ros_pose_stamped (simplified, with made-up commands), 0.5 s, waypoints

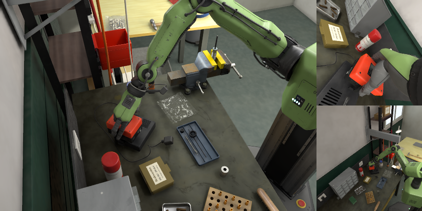R 602 -359 877, 14 -23 -96, 89 45 2, 89, tips 14 -7 124, 24 101 126, 6 95 126, -11 43 56. Camera 852 206 1678, -38 -54 -75, -81 58 0
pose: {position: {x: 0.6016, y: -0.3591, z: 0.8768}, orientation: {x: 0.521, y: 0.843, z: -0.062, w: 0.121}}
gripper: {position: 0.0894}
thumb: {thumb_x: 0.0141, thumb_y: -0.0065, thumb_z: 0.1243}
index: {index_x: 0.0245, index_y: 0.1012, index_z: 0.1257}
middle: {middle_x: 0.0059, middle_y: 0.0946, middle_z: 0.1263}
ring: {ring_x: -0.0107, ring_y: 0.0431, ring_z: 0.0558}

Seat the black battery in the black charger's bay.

pose: {position: {x: 0.5994, y: -0.3593, z: 0.8745}, orientation: {x: 0.520, y: 0.843, z: -0.062, w: 0.121}}
gripper: {position: 0.0749}
thumb: {thumb_x: 0.0147, thumb_y: 0.0274, thumb_z: 0.1263}
index: {index_x: 0.0232, index_y: 0.0912, index_z: 0.1277}
middle: {middle_x: 0.0059, middle_y: 0.0805, middle_z: 0.1256}
ring: {ring_x: -0.0108, ring_y: 0.0432, ring_z: 0.0558}
